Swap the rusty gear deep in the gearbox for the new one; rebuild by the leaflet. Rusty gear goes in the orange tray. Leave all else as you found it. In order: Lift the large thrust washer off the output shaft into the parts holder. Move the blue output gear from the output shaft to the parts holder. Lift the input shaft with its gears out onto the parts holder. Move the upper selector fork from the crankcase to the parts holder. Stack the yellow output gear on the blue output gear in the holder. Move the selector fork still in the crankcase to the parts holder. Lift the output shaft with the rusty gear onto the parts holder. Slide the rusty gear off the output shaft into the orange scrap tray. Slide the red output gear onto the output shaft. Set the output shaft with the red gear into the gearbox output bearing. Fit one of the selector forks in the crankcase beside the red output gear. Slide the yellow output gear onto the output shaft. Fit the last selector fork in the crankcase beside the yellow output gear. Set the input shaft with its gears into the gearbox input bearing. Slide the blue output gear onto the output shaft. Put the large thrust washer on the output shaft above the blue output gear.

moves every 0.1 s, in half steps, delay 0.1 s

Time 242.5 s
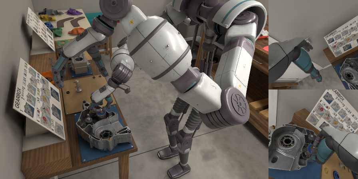C538 R460694451492600503407494463001t525543633i527573636m509555579e493656575 L462592386499600500594500535119t522514652i530370654m506370654e573606366

hold
Rt500510495
hold
hold
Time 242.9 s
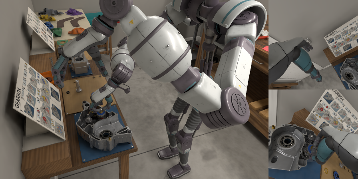C538 R460694451492600503407494463001t525543633i527573636m509555579e493656575 L462592386499600500594500535119t522514652i530370654m506370654e573606366

hold
hold
R502498500
R502500500502500502500
R502502500
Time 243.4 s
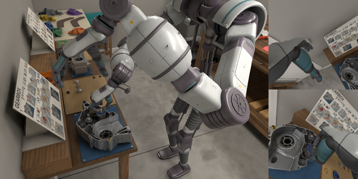C538 R460694451492600503407494463001t524543633i527573636m509555579e493656575 L462592386499600500594500535119t522514652i530370654m506370654e573606366

R502502498500500500500
R502502498
R500504500
R500508502
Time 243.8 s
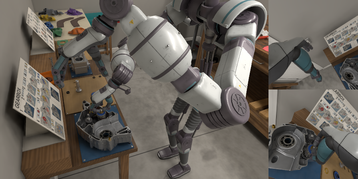C538 R460695451491600503407493463001t524543633i527574635m509555579e493656574 L462591386499600500594500535119t522514652i530370654m506370654e573606366

R502512502
R500516502
R500496500
R500496502
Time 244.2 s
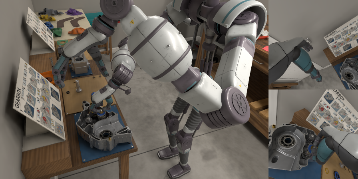C538 R460695451491600503407493463002t524543632i527574635m509555579e493656574 L462592386499600500594500535119t522514652i530370654m506370654e574606366

hold
hold
hold
hold
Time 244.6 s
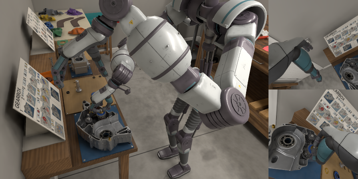C538 R460695451492600504407494463001t524543633i527574635m509555579e493656574 L462592386499600500594500535119t522514652i530370654m506370654e573606366

R500494500
R500490500
R500490500
hold
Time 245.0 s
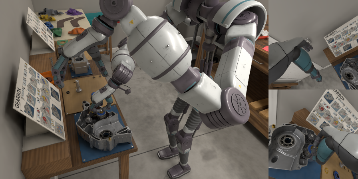C538 R460695451492600504407494463001t524542633i527574635m509555579e493656575 L462592386499600500594500535119t522514652i530370654m506370654e573606366

hold
hold
hold
hold
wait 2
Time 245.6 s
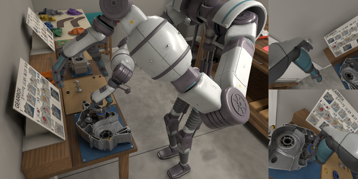C538 R460694451492600504407493463001t524542633i527573635m509555579e493656575 L462591386499600500594500535119t522514652i530370654m506370654e573606366

R500500502498500500500
R500502502
R500504502
R500502500
R502504500
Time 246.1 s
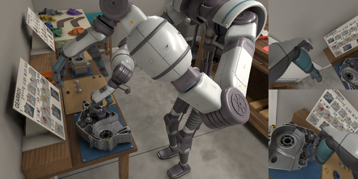C538 R460695451492600503407493463001t524543633i527574635m509555579e493656575 L462591386499600500594500535119t522514652i530370654m506370654e573606366

R502508498
R500512498
R500516500
R500496502
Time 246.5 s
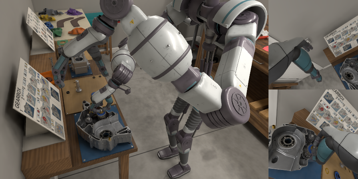C538 R460695451492600502407493463001t524543633i527574635m509555579e494657575 L462591386499600500594500535119t522514652i530370654m506370654e574606366

R500496502
hold
hold
hold
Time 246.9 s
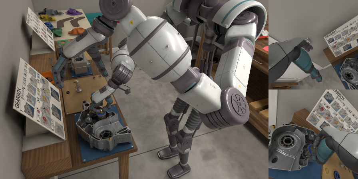C538 R460695451492600503407493463001t524543633i527574635m509555579e494657575 L462592386499600500594500535119t522514652i530370654m506370654e573606366

hold
R500494500
R500490500
R500490500
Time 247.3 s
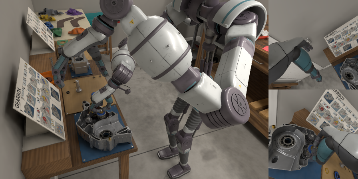C538 R460695451492600503407493463001t524543633i527574635m509555579e494657575 L462591386499600500594500535119t522514652i530370654m506370654e573606366

hold
hold
hold
hold
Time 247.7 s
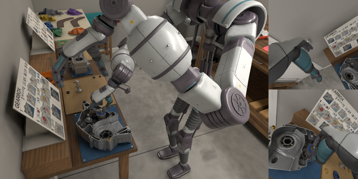C538 R460694451492600503407493463001t524543633i527574635m509555579e493657575 L462591386499600500594500535119t522514652i530370654m506370654e573606366

R500496500500500502500
R502498500
R502500500
R502502500
R500502500
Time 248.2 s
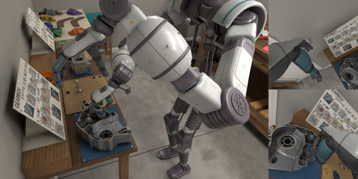C538 R460695451491600503407492463001t524542633i527573635m509555579e494657575 L462591386499600500594500535119t522514652i530370654m506370654e573606366

R500504500
R500506500
R502506500
R502506500
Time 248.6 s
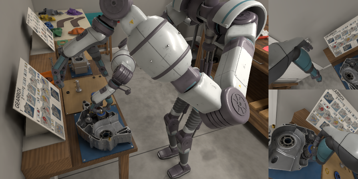C538 R460696451491600503407492463001t524542633i527573635m509555579e494658575 L462592386499600500594500535119t522514652i530370654m506370654e573606366

R500506500
R500508502
R502508502
R502504500
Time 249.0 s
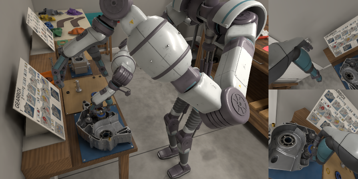C538 R460698451491600503407492463001t524542633i527573635m509555579e495658575 L462591386499600500594500535119t522514652i530370654m506370654e573606366

hold
hold
hold
R500498500
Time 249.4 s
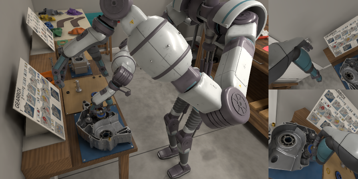C538 R460698451491600502407492463001t524542633i527574635m509555579e495658575 L462592386499600500594500535119t522514652i530370654m506370654e573606366

hold
hold
hold
R500496500
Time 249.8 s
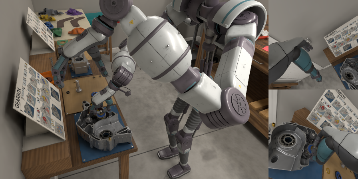C538 R460698451491600503407492463001t524542633i527573635m509555579e495658575 L462592386499600500594500535119t522514652i530370654m506370654e573606366

hold
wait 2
Rt503510496
R500500500t501505498i501495497
Rt499500500i500500499
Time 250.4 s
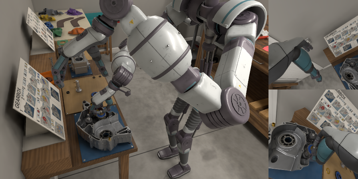C538 R460698451491600503407492463002t525542633i527573635m509555579e495658575 L462591386499600500594500535119t522514652i530370654m506370654e573606366

Rt500499500i500501500
Rt500499500i500501500
Rt500499500i500501500
Rt500498500i500502500
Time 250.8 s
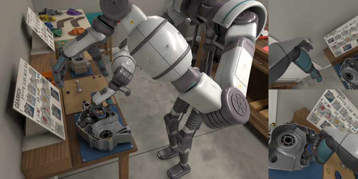C538 R460698451491600503407492463004t524541633i527575635m509555579e495658575 L462591386499600500594500535119t522514652i530370654m506370654e573606366

Rt500495500i499505500m500500501
Rt500495500m500499507
Rt500497500m500498509
Rm500499509
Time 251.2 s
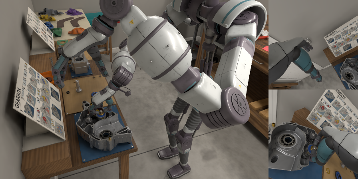C538 R460698451491600503407492463010t524536633i526580636m509554583e495658575 L462592386499600500594500535119t522514652i530370654m506370654e573606366

R500492500m500500507
R500478500
R496464513t500501500
R490460535t501500500
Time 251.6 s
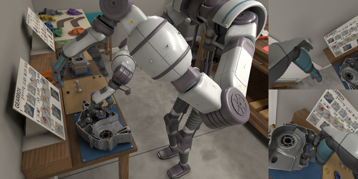C538 R460695451491600502407492463011t524536633i526580636m509554592e494658575 L462591386499600500594500535119t522514652i530370654m506370654e573606366

R480472564500500498500t500496500i499504500m500500501e491482561
R471494590499500496500e496482589
R465510605499500496500e505484607
R464516609499500496500e513484610
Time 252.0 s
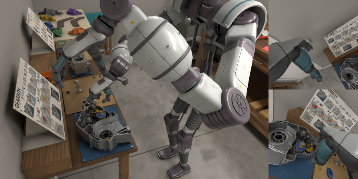C538 R455692469493600502407494463016t524533633i525584636m509554593e494654592 L462592386499600501594500535119t522514652i530370654m506370654e573606366

R464514607499500496500t500499500e515478606
R464512607499500496500e518472605
R466514608499500496500e522470602
R464514607499502496500e523468598
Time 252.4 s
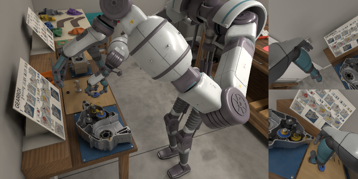C538 R448695491495600501407496463017t524532633i525584636m509554593e497649615 L462592386499600500594500535119t522514652i530370654m506370654e574606366

R465516603499500496500e524466592
R470524598499500496500e527466584
R473532582499500496500
R480546564
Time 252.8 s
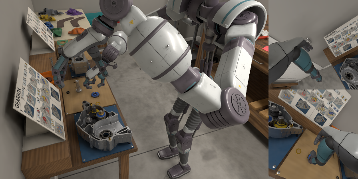C538 R442698510498600500407498464017t524532633i525584636m509554593e502643629 L462591386499600500594501535119t522514652i530370654m506370654e573606366

R488562543
R492568523
R494562511
R499554504
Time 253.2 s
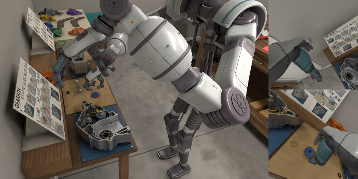C538 R440711518499600500407499463017t524532633i525584636m509554593e506643635 L462591386499600500594500535119t522514652i530370654m506370654e574606366

R500534502
hold
hold
hold
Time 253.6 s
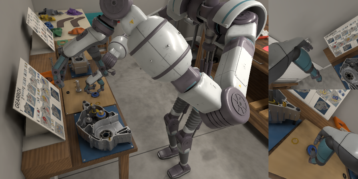C538 R439717518499600500407499463017t524532633i525584636m509554593e508646634 L462591386499600500594501535119t522514652i530370654m506370654e573606366

hold
R500502500
hold
R500506500498502502500
R500510500e500500500
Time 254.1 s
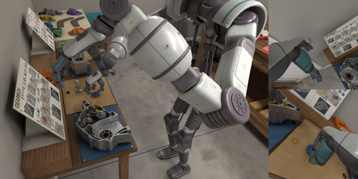C538 R439717518498600500407498464017t524532633i525584636m509554593e509646634 L462591386499600500594500535119t522514652i530370654m506370654e574606366

R500512500
R498510500
R500512498
R500512498
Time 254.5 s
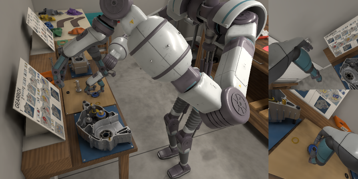C538 R439720518498600499407498464017t524532633i525584636m509554593e509647634 L462591386499600500594500535119t522514652i530370654m506370654e573606366

R500510500
R500510502
R500510502
R500500500i500501500 L500500500
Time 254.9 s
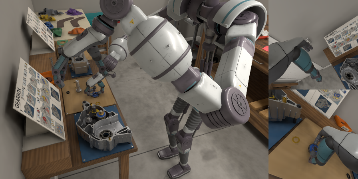C538 R439721518498600499407498464017t524532633i526584635m509554593e509647634 L462591386499600500594500535119t522514652i530370654m506370654e574606366

hold
hold
hold
Ri500501501
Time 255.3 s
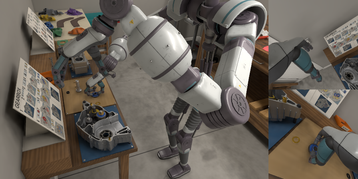C538 R439721518498600499407498464017t524532633i526584635m509554593e509647634 L462591386499600500594500535119t522514652i530370654m506370654e573606366

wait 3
Rt500501500i500499500
Rt500504500i500496500
Rt500508500i501492500
Rt500510500i501490500
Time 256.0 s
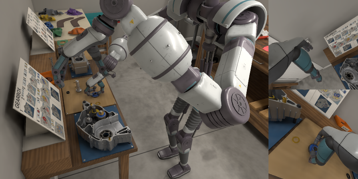C538 R439721518498600499407498464014t524534633i526582635m509554593e509647634 L462591386499600500594500535119t522514652i530370654m506370654e573606366

Rt500499500i500498500
Rt501504496i501494496m500500497
Rt502511494i503488493m500499496
Rt502515493i503486492m500500496
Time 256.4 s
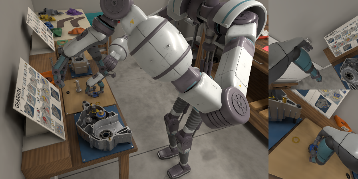C538 R439721518498600499407498464011t524535633i526579635m509554591e509647634 L462591386499600500594500535119t522514652i530370654m506370654e573606366

Ri502487493m500500496
Rt501513495i501488495m500500496
Rt501508497i501492497m500500496
Rm500500496
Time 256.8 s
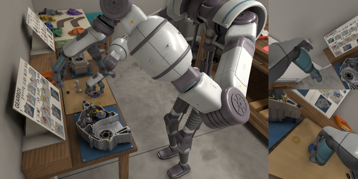C538 R439721518498600499407498464010t524535633i526579635m509554586e509647634 L462591386499600500594500535119t522514652i530370654m506370654e573606366

Rm500500496
Rm500500496
hold
Rm500501498
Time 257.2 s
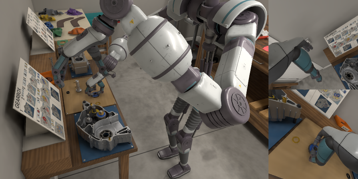C538 R439721518498600499407498464010t524535633i526579635m509554581e509647634 L462591386499600500594500535119t522514652i530370654m506370654e573606366

R500494500
R500486500
R498474500m500501499
R500466500t500509497i501491496
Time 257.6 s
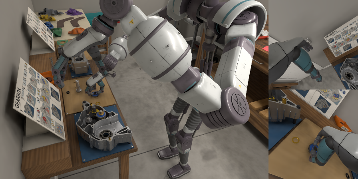C538 R439719518498600499407498464011t524535633i526579635m509555579e509647634 L462591386499600500594500535119t522514652i530370654m506370654e573606366

R502458500
R502452498t501512496i502489495
R500436498t501513495i502488494
R500422498t502515494i503486493e482468509
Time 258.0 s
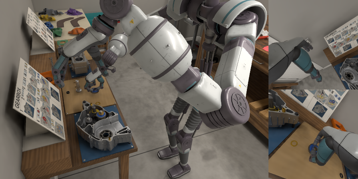C538 R439710518498600499407498464011t524536634i526579635m509556578e508644635 L462591386499600500594500535119t522514652i530370654m506370654e573606366

R500412488t502517492i503484492e477468502
R505416472e474480485
R511436441e469502456
R516458411e464520428
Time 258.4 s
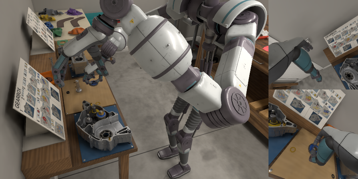C538 R440693514498600499407498464011t524536634i526579635m509556578e504639635 L462591386499600500594500535119t522514652i530370654m506370654e574606366

R517476395e461530410
R518482389e463530402
R520486390
R518484389500498500500
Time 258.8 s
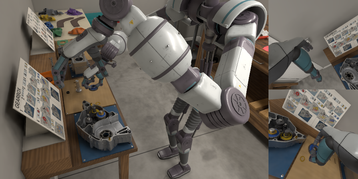C538 R444688492498600499407498464011t524536634i526579635m509556578e496644618 L462592386500600500594500535119t522514652i530370654m506370654e573606366

R520486392
R520486392500500500500e476514394
R519488396e480508399
R517494404500500500500e486506406
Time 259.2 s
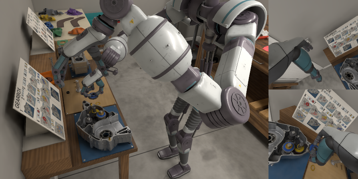C538 R448685467499600500407499464011t524536634i526579635m509556578e489649591 L462591386499600500594500535119t522514652i530370654m506370654e573606366

R512510433
R506524469
R503524492
hold
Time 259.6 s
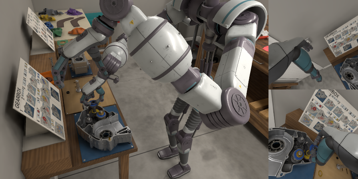C538 R449689457499600500407499464011t524536634i526579635m509556578e490651581 L462592386500600500594500535119t522514652i530370654m506370654e573606366

hold
hold
R500500500
hold
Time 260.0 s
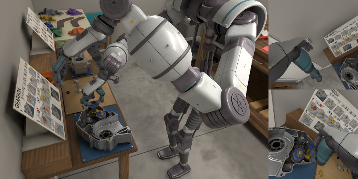C538 R450689457499600499407499464011t524536634i526579635m509556578e490651582 L462591386499600500594500535119t522514652i530370654m506370654e573606366

hold
R500500500500500498500
R500504500501500496500
R500508498501500496500
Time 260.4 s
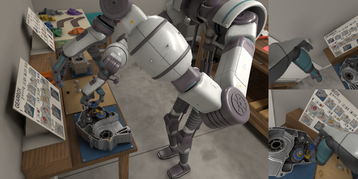C538 R449689458500600499407500464011t524536634i526579635m509556578e490651582 L462591386499600500594500535119t522514652i530370654m506370654e574606366

R500510498501500496500
R500510500
R500510502
R500512502
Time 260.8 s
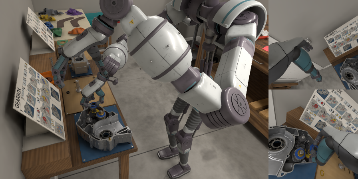C538 R449691457502600500407502464011t524536634i526579635m509556578e490652581 L462591386499600500594500535119t522514652i530370654m506370654e573606366

R500510500
R500510500
R502510500
R502512500
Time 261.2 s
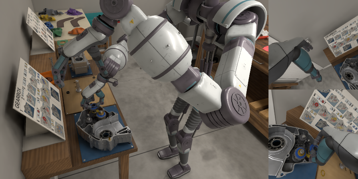C538 R449694458502600500407502464011t524536634i526579635m509556578e491653581 L462591386499600500594500535119t522514652i530370654m506370654e573606366

R500510500
R500510500
R500510500
R500512500
